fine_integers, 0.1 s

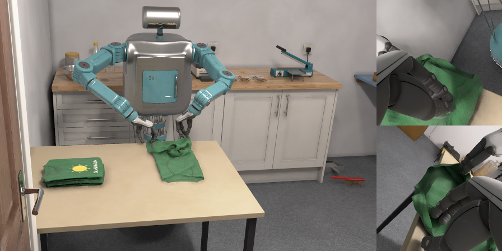R 496 -116 22, 1 11 -99, 13 98 11, 31, tips 15 24 124, 21 70 126, 4 69 125. L 526 68 56, 4 9 -99, 45 89 10, 0, tips 14 -39 125, 23 -48 125, 6 -49 126. Base. Camera 2483 -382 856, -91 22 -35, 21 98 5
49596,-11613,2187,2070,31226,1783,3076,1471,2369,12400,2146,6965,12567,388,6924,12530,52576,6836,5597,7255,30317,1586,0,1432,-3886,12499,2269,-4840,12501,593,-4857,12615,0,0,0

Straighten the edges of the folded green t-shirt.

49598,-11613,1687,2069,31215,1779,3092,1492,2325,12386,2227,7021,12548,391,6932,12527,52574,6823,5577,7250,30318,1583,41,1749,-6298,11482,1898,-3368,11780,493,-4031,12151,6,1,0
